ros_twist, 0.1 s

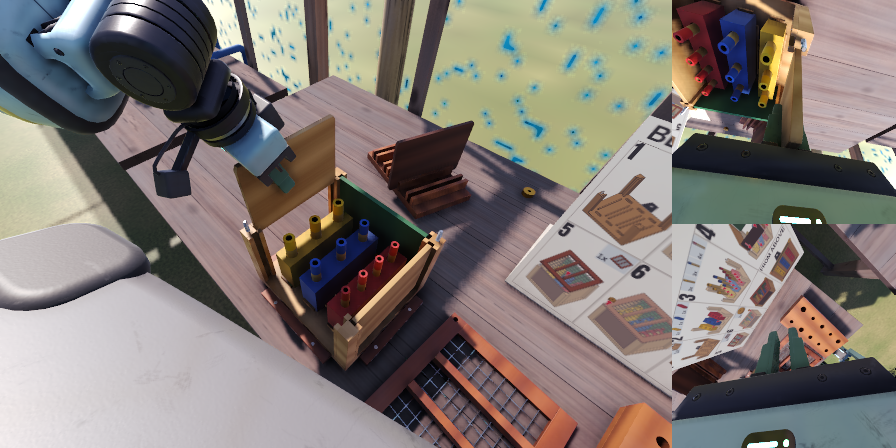R 440 -366 302, 0 0 -100, -86 -51 0, 14. L 419 248 196, 37 -12 -92, 30 95 0, 8. Base. Head 29 52. Camera 189 36 480, 55 30 -78, 48 -88 0

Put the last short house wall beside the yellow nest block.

right_twist: {linear: {x: 0.000, y: 0.000, z: 0.000}, angular: {x: 0.00, y: 0.00, z: 0.00}}
right_gripper: {position: 0.014}
left_twist: {linear: {x: -0.005, y: -0.014, z: -0.090}, angular: {x: 0.00, y: 0.00, z: 0.00}}
left_gripper: {position: 0.007}
cmd_vel: {linear: {x: 0.000, y: 0.000}, angular: {z: 0.00}}
head: {pan: 0.00, tilt: 0.00}
